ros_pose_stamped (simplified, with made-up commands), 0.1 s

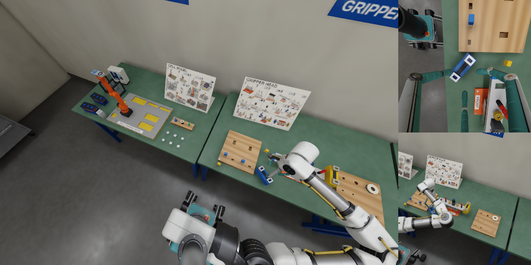R 463 -275 127, 0 0 -100, 88 -48 0, 68, tips 0 -41 200, 35 20 199, -35 20 199. Base. Camera 113 18 973, 43 20 -88, 41 -91 -1
pose: {position: {x: 0.4628, y: -0.2750, z: 0.1274}, orientation: {x: 0.860, y: 0.510, z: -0.001, w: 0.001}}
gripper: {position: 0.0682}
thumb: {thumb_x: 0.0000, thumb_y: -0.0409, thumb_z: 0.1997}
index: {index_x: 0.0350, index_y: 0.0202, index_z: 0.1993}
middle: {middle_x: -0.0346, middle_y: 0.0205, middle_z: 0.1990}
base: {forward: 0.0000, left: 0.0000, turn_left: 0.000}

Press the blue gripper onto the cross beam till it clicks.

pose: {position: {x: 0.4610, y: -0.2698, z: 0.1008}, orientation: {x: 0.896, y: 0.444, z: 0.000, w: 0.000}}
gripper: {position: 0.0684}
thumb: {thumb_x: 0.0000, thumb_y: -0.0407, thumb_z: 0.1997}
index: {index_x: 0.0343, index_y: 0.0205, index_z: 0.1996}
middle: {middle_x: -0.0349, middle_y: 0.0205, middle_z: 0.1990}
base: {forward: 0.0001, left: -0.0001, turn_left: 0.000}
